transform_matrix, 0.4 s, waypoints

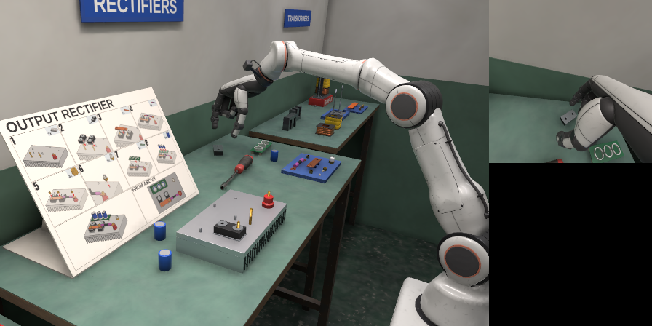R 804 -147 105, 12 24 -96, 94 -34 3, 50, tips 22 18 176, 21 115 178, 9 62 105, -14 57 94, -30 55 84. Base. Camera 155 950 476, 43 -83 -36, -88 -48 6
matrix: 0.316 0.941 0.121 0.804 0.910 -0.337 0.242 -0.147 0.268 0.033 -0.963 0.105; gripper: 0.050; thumb: 0.022 0.018 0.176; index: 0.021 0.115 0.178; middle: 0.009 0.062 0.105; ring: -0.014 0.057 0.094; little: -0.030 0.055 0.084
base: 0.000 0.000 0.000

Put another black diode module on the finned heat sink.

matrix: 0.548 0.764 0.340 0.823 0.679 -0.644 0.352 -0.167 0.488 0.038 -0.872 0.084; ring: -0.014 0.057 0.093
